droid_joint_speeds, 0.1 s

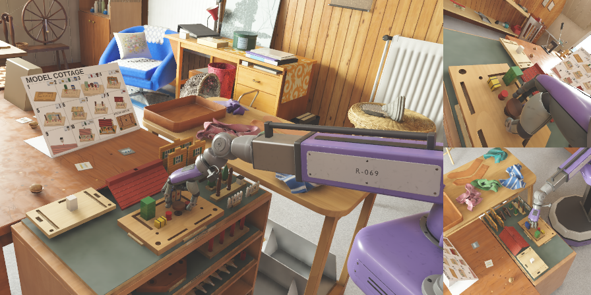R joints -28 76 99 26 -44 -40, 594 372 61, -2 4 -100, 58 82 2, 44, tips 14 18 122, 24 77 123, 6 77 123, -8 30 74, -18 31 66. Torso joints 653. Base. Camera -254 709 692, 80 -42 -43, -42 -90 10

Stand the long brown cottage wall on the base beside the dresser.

[0.00, 0.00, 0.000, 0.00, 0.00, 0.00, 0.53, 0.000, 0.000, 0.000, 0.000, 0.000, 0.000, 0.000, 0.000, 0.000, -0.002, 0.004, 0.009, 0.000, 0.004, 0.033, 0.000, 0.000, 0.000, 0.00]
